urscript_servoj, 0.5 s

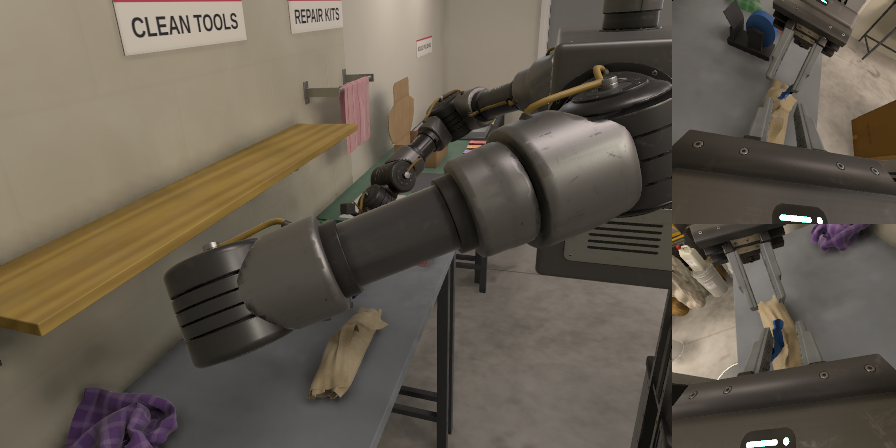R joints 69 40 -106 101 -12 9 -120, 492 -61 130, 9 85 -52, 99 -12 -2, 31. L joints 73 32 -111 100 -9 7 -109, 483 1 141, 3 -86 -51, -99 -11 13, 29. Torso joints 884. Base. Camera 128 759 637, 38 -84 -38, -92 -38 -8
servoj([1.2088, 0.6976, -1.8547, 1.7682, -0.2063, 0.1575, -2.0942]) # right
rq_move(182) # right
servoj([1.2765, 0.5553, -1.9354, 1.7537, -0.1547, 0.1291, -1.9054]) # left
rq_move(189) # left
set_torso([0.884])
set_base([0.000, 0.000, 0.0000])

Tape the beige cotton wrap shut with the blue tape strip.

servoj([1.1496, 0.7132, -1.8207, 1.9305, -0.1622, -0.2000, -1.9706]) # right
rq_move(196) # right
servoj([1.2493, 0.5816, -1.8885, 1.7711, -0.1984, 0.0789, -1.6555]) # left
rq_move(206) # left
set_base([0.000, 0.000, 0.0002])
